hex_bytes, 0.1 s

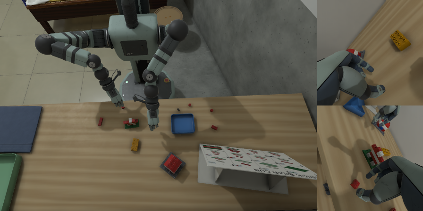R -257 989 482, 3 100 -4, 51 -4 -86, 15, tips 13 20 104, 13 59 105, 6 37 62, -9 34 56. L -77 966 339, -3 100 -6, -9 6 99, 21, tips 12 -15 104, 13 -62 105, 5 -36 62, -8 -34 55. Base. Camera 1037, -4 91 42, 100 4 0

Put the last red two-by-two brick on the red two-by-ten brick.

800800800800800800CEC8008008008008008008008008008008008006E47D781280C7E4838BC4800800800800800800800800800800800800800800800
